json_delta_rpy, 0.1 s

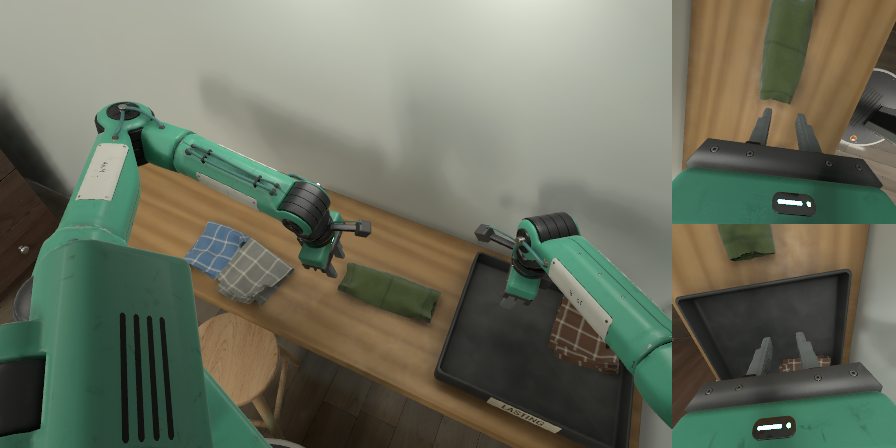R 675 -109 123, 5 1 -100, 93 36 5, 36. L 487 187 112, 23 -14 -96, -90 -41 -15, 35. Base. Camera 129 -166 927, 43 42 -80, 70 -71 0

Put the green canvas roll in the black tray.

{"right": {"position": {"x": -14.6, "y": 14.4, "z": -2.2}, "rotation": {"roll": 1.6, "pitch": 0.3, "yaw": 0.4}}, "left": {"position": {"x": 0.7, "y": -1.0, "z": -2.4}, "rotation": {"roll": -0.2, "pitch": 0.4, "yaw": 0.0}}}
